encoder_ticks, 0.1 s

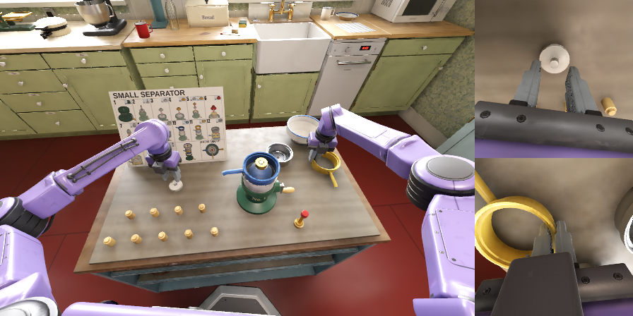R joints 93 29 64 52 82 86 1, 650 -282 46, 0 0 -100, 11 99 0, 10. L joints 62 56 115 103 -67 -116 -105, 504 267 77, 0 1 -100, -11 -99 -1, 36. Torso joints 659. Base. Camera 128 5 642, 65 4 -76, 6 -100 0
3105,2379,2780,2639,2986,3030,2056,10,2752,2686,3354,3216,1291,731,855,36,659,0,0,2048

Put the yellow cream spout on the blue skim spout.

3176,2404,2775,2731,2973,3074,2098,0,2751,2687,3355,3218,1291,732,855,36,660,0,0,2048
